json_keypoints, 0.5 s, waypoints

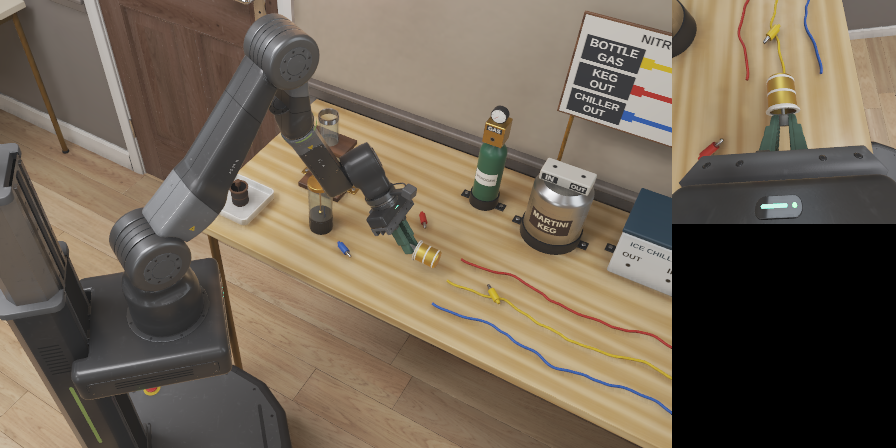R 596 71 64, 41 -39 -83, -70 -72 0, 12. Base. Camera 223 -890 1184, 14 68 -72, 98 -21 -1
{"arm": {"points": [547.5, 118.1, 163.1, 607.6, 83.0, 64.0, 585.1, 59.8, 63.9]}, "base": [0.0, 0.0, 0.000]}

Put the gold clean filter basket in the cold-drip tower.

{"arm": {"points": [565.5, 151.4, 271.1, 575.2, 154.7, 151.1, 560.3, 140.6, 151.3]}}
